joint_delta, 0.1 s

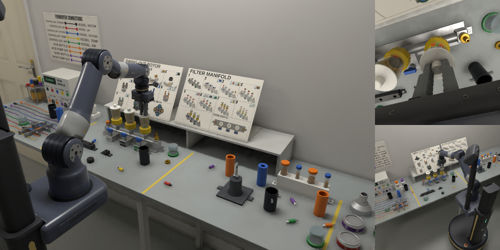R joints -11 49 57 0 74 9, 619 109 198, 0 0 -100, 3 -100 0, 16. Torso joints 576. Base. Camera -520 -939 853, 75 51 -43, 56 -83 -1

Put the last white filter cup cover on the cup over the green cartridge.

R500500499500501500514 B500500500
